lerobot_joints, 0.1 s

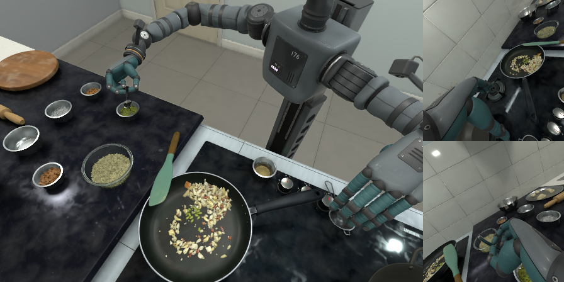R joints 68 66 -67 88 133 -25 16, 568 -190 135, 19 90 -38, 98 -15 12, 0, tips 18 36 106, 19 53 108, 6 44 67, -10 42 60, -21 41 54. L joints 121 86 -69 103 93 -105 17, 350 385 246, 0 0 -100, -100 0 0, 96, tips 15 12 123, 21 -106 124, 4 -106 125, -13 -107 122, -28 -104 102. Torso joints 674. Camera 676 376 628, -36 -47 -80, -82 57 3
{"right_j1.pos": 68.0, "right_j2.pos": 66.1, "right_j3.pos": -67.5, "right_j4.pos": 87.9, "right_j5.pos": 133.4, "right_j6.pos": -25.4, "right_j7.pos": 16.0, "right_grip.pos": 0, "right_thumb_x.pos": 17.7, "right_thumb_y.pos": 35.6, "right_thumb_z.pos": 105.8, "right_index_x.pos": 19.0, "right_index_y.pos": 52.7, "right_index_z.pos": 108.0, "right_middle_x.pos": 6.2, "right_middle_y.pos": 43.7, "right_middle_z.pos": 67.4, "right_ring_x.pos": -9.9, "right_ring_y.pos": 41.7, "right_ring_z.pos": 59.7, "right_little_x.pos": -21.4, "right_little_y.pos": 40.5, "right_little_z.pos": 54.1, "left_j1.pos": 121.1, "left_j2.pos": 86.0, "left_j3.pos": -69.3, "left_j4.pos": 102.9, "left_j5.pos": 93.0, "left_j6.pos": -104.5, "left_j7.pos": 17.2, "left_grip.pos": 100, "left_thumb_x.pos": 15.0, "left_thumb_y.pos": 12.0, "left_thumb_z.pos": 123.1, "left_index_x.pos": 21.1, "left_index_y.pos": -105.6, "left_index_z.pos": 124.2, "left_middle_x.pos": 4.0, "left_middle_y.pos": -106.2, "left_middle_z.pos": 125.3, "left_ring_x.pos": -12.5, "left_ring_y.pos": -106.9, "left_ring_z.pos": 121.5, "left_little_x.pos": -28.1, "left_little_y.pos": -104.4, "left_little_z.pos": 102.2, "t1.pos": 674.0}

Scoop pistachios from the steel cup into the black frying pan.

{"right_j1.pos": 64.9, "right_j2.pos": 61.9, "right_j3.pos": -60.8, "right_j4.pos": 78.9, "right_j5.pos": 140.4, "right_j6.pos": -39.3, "right_j7.pos": 4.8, "right_grip.pos": 0, "right_thumb_x.pos": 17.2, "right_thumb_y.pos": 38.3, "right_thumb_z.pos": 104.7, "right_index_x.pos": 20.0, "right_index_y.pos": 47.9, "right_index_z.pos": 104.5, "right_middle_x.pos": 6.1, "right_middle_y.pos": 43.7, "right_middle_z.pos": 67.4, "right_ring_x.pos": -10.0, "right_ring_y.pos": 41.9, "right_ring_z.pos": 59.6, "right_little_x.pos": -21.0, "right_little_y.pos": 40.5, "right_little_z.pos": 54.0, "left_j1.pos": 121.1, "left_j2.pos": 86.0, "left_j3.pos": -69.3, "left_j4.pos": 102.9, "left_j5.pos": 92.9, "left_j6.pos": -104.5, "left_j7.pos": 17.2, "left_grip.pos": 100, "left_thumb_x.pos": 15.0, "left_thumb_y.pos": 12.0, "left_thumb_z.pos": 123.1, "left_index_x.pos": 21.1, "left_index_y.pos": -105.6, "left_index_z.pos": 124.2, "left_middle_x.pos": 4.0, "left_middle_y.pos": -106.2, "left_middle_z.pos": 125.3, "left_ring_x.pos": -12.5, "left_ring_y.pos": -106.9, "left_ring_z.pos": 121.5, "left_little_x.pos": -28.1, "left_little_y.pos": -104.4, "left_little_z.pos": 102.2, "t1.pos": 674.0}
